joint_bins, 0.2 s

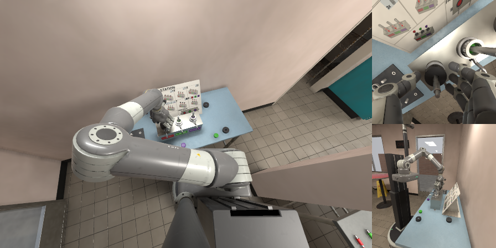R joints -93 58 -62 118 51 63 86, 400 315 170, 0 -2 -100, -38 -92 2, 67, tips 0 -44 176, 30 42 178, 0 47 178, -30 41 178. Torso joints 884. Base. Head 0 63. Camera 3 157 944, 45 0 -89, -1 -100 0

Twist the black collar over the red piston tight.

136 115 140 132 126 111 76 105 128 128 128 128 128 128 128 127 128 128 128 128 128 128 128 128 128 128
